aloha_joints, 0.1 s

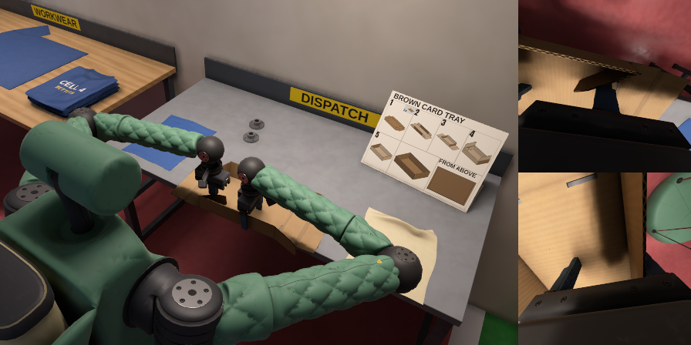R joints 75 37 -83 124 77 -95 -9, 593 -43 13, 3 0 -100, -100 -9 -3, 90. L joints 76 45 -81 128 81 -95 88, 578 108 34, 0 0 -100, -9 100 0, 0. Torso joints 550. Base. Camera -215 -585 1054, 64 41 -65, 55 -83 2
[1.327, 0.780, -1.418, 2.240, 1.416, -1.659, 1.532, 0.00, 1.311, 0.646, -1.445, 2.172, 1.343, -1.653, -0.161, 0.82, 0.550, 0.000, 0.000, 0.000]

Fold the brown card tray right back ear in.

[1.324, 0.830, -1.409, 2.243, 1.421, -1.654, 1.485, 0.00, 1.303, 0.643, -1.449, 2.155, 1.362, -1.653, -0.172, 0.82, 0.550, 0.000, 0.000, 0.000]
